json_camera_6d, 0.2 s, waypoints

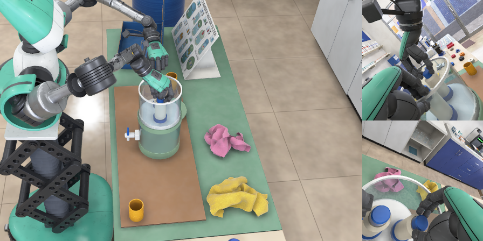R -78 -91 1749, -5 68 73, 96 22 -15, 27, tips 15 26 125, 23 68 125, 6 68 125, -10 43 56, -22 42 51. L -103 -177 1828, 8 94 33, -26 -30 92, 0, tips 15 -41 123, 24 -52 125, 6 -53 125, -10 -43 56, -22 -42 51. Base. Camera 1536, 5 -69 -72
{"right": {"position": [-0.078, -0.091, 1.749], "rotation": [0.263, -0.701, 0.663, 0.964, 0.224, -0.145], "gripper": 0.027, "thumb": [0.015, 0.026, 0.125], "index": [0.023, 0.068, 0.125], "middle": [0.006, 0.068, 0.125], "ring": [-0.010, 0.043, 0.056], "little": [-0.022, 0.042, 0.051]}, "left": {"position": [-0.103, -0.177, 1.828], "rotation": [-0.963, 0.154, -0.223, -0.261, -0.297, 0.919], "gripper": 0.000, "thumb": [0.015, -0.041, 0.123], "index": [0.024, -0.052, 0.125], "middle": [0.006, -0.053, 0.125], "ring": [-0.010, -0.043, 0.056], "little": [-0.022, -0.042, 0.051]}, "base": [0.000, 0.000, 0.000]}

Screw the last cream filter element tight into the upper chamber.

{"right": {"position": [-0.078, -0.090, 1.748], "rotation": [-0.192, -0.724, 0.662, 0.980, -0.110, 0.164], "gripper": 0.035, "thumb": [0.015, 0.021, 0.124], "index": [0.023, 0.071, 0.125], "middle": [0.006, 0.072, 0.126], "ring": [-0.010, 0.042, 0.059], "little": [-0.022, 0.041, 0.053]}, "left": {"position": [-0.102, -0.177, 1.828], "rotation": [-0.963, 0.154, -0.221, -0.258, -0.292, 0.921], "gripper": 0.000, "thumb": [0.019, -0.075, 0.105], "index": [0.018, -0.032, 0.115], "middle": [0.004, -0.032, 0.111], "ring": [-0.010, -0.044, 0.056], "little": [-0.021, -0.041, 0.052]}, "base": [0.000, 0.000, 0.000]}
